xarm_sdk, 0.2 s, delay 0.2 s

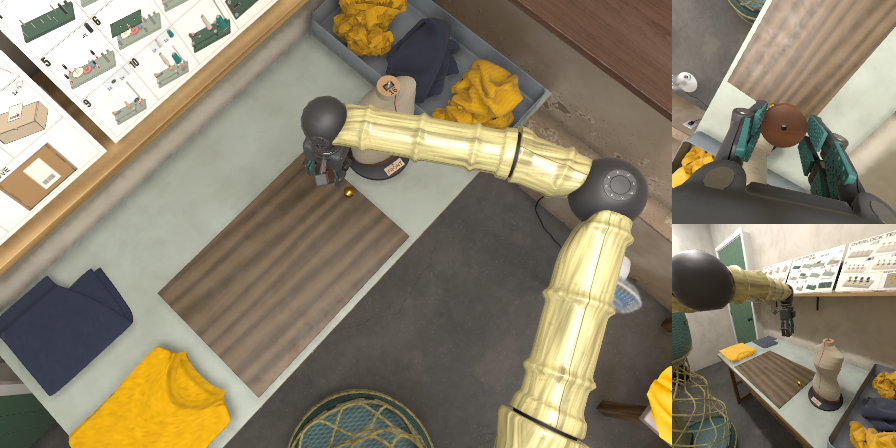R 762 -244 371, 0 1 -100, 76 66 0, 52. Base. Camera 375 -90 1452, 24 -11 -97, -43 -90 -1
arm.set_servo_cartesian([761.5, -244.3, 371.4, 179.8, -0.2, 130.9])
arm.set_gripper_position(397)
base.move(0.0, 0.0, 0.0)

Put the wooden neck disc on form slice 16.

arm.set_servo_cartesian([818.3, -337.1, 412.7, 179.8, 0.0, 111.4])
arm.set_gripper_position(324)
